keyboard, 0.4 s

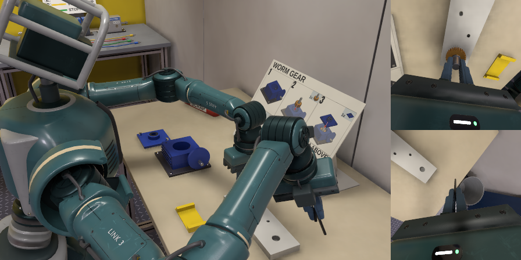R 222 482 573, 40 90 17, 90 -36 -24, 4. L 121 602 817, 0 100 1, -90 0 -43, 16. Base. Camera 666, -1 47 88, 100 2 0

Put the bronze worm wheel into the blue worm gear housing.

R> x4 L> r32 s1 x16
